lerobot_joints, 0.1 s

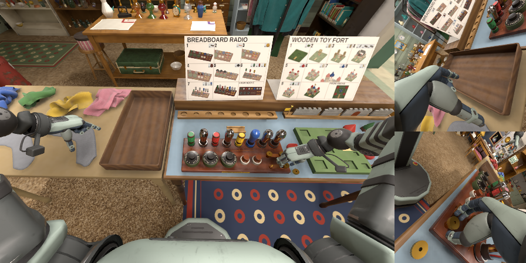R joints 124 33 -30 92 -51 -43 -104, 395 -365 812, 1 0 -100, 0 100 0, 33, tips 12 17 104, 20 62 105, 5 62 105, -8 34 55. L joints 150 10 -58 117 -62 -18 -54, 402 387 975, 0 0 -100, -86 50 0, 61, tips 12 11 103, 13 -89 104, 5 -36 62, -9 -34 55. Torso joints 671. Base. Camera 125 8 1397, 59 1 -80, 2 -100 1
{"right_j1.pos": 123.8, "right_j2.pos": 32.7, "right_j3.pos": -30.2, "right_j4.pos": 91.7, "right_j5.pos": -51.5, "right_j6.pos": -43.0, "right_j7.pos": -103.7, "right_grip.pos": 40, "right_thumb_x.pos": 12.2, "right_thumb_y.pos": 16.7, "right_thumb_z.pos": 104.1, "right_index_x.pos": 20.5, "right_index_y.pos": 61.7, "right_index_z.pos": 105.1, "right_middle_x.pos": 5.3, "right_middle_y.pos": 62.1, "right_middle_z.pos": 104.9, "right_ring_x.pos": -8.1, "right_ring_y.pos": 34.1, "right_ring_z.pos": 55.5, "left_j1.pos": 150.5, "left_j2.pos": 10.0, "left_j3.pos": -58.4, "left_j4.pos": 117.2, "left_j5.pos": -61.9, "left_j6.pos": -18.2, "left_j7.pos": -54.3, "left_grip.pos": 76, "left_thumb_x.pos": 12.3, "left_thumb_y.pos": 10.8, "left_thumb_z.pos": 103.1, "left_index_x.pos": 12.6, "left_index_y.pos": -88.9, "left_index_z.pos": 103.8, "left_middle_x.pos": 4.9, "left_middle_y.pos": -36.4, "left_middle_z.pos": 62.2, "left_ring_x.pos": -8.7, "left_ring_y.pos": -33.7, "left_ring_z.pos": 54.9, "t1.pos": 671.2, "forward.pos": 0.0, "left.pos": 0.0, "turn_left.pos": 0.0}

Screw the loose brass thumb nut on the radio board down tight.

{"right_j1.pos": 117.3, "right_j2.pos": 27.0, "right_j3.pos": -28.9, "right_j4.pos": 82.5, "right_j5.pos": -56.9, "right_j6.pos": -56.3, "right_j7.pos": -115.7, "right_grip.pos": 40, "right_thumb_x.pos": 12.3, "right_thumb_y.pos": 16.8, "right_thumb_z.pos": 104.2, "right_index_x.pos": 20.5, "right_index_y.pos": 61.7, "right_index_z.pos": 105.0, "right_middle_x.pos": 4.8, "right_middle_y.pos": 62.4, "right_middle_z.pos": 104.8, "right_ring_x.pos": -8.1, "right_ring_y.pos": 34.1, "right_ring_z.pos": 55.6, "left_j1.pos": 150.5, "left_j2.pos": 10.0, "left_j3.pos": -58.4, "left_j4.pos": 117.1, "left_j5.pos": -61.9, "left_j6.pos": -18.2, "left_j7.pos": -54.3, "left_grip.pos": 76, "left_thumb_x.pos": 12.4, "left_thumb_y.pos": 10.8, "left_thumb_z.pos": 103.2, "left_index_x.pos": 12.6, "left_index_y.pos": -89.8, "left_index_z.pos": 103.7, "left_middle_x.pos": 4.9, "left_middle_y.pos": -36.4, "left_middle_z.pos": 62.3, "left_ring_x.pos": -8.7, "left_ring_y.pos": -33.7, "left_ring_z.pos": 54.6, "t1.pos": 671.2, "forward.pos": 0.0, "left.pos": -0.1, "turn_left.pos": 0.0}
